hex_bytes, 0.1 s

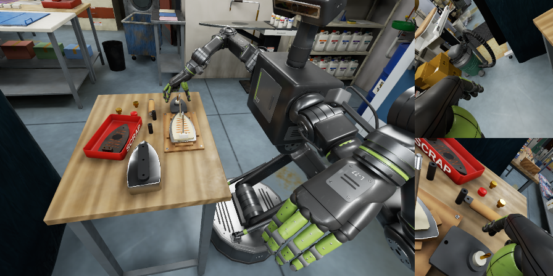R -112 508 873, -1 100 -7, -98 -2 -19, 95, tips 16 -8 124, 23 101 126, 6 102 125, -10 41 66, -22 39 60. L 165 307 155, -1 100 0, 89 1 45, 96, tips 15 12 123, 21 -106 124, 4 -106 125, -13 -107 122, -28 -104 102. Base. Camera 1406, 4 65 76, 100 -6 0

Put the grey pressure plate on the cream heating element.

7FC7FF84F80080080003B800800800800800800800800800800800800800800800800800800800800800000800800800800800800800800800800800800800800800800800800
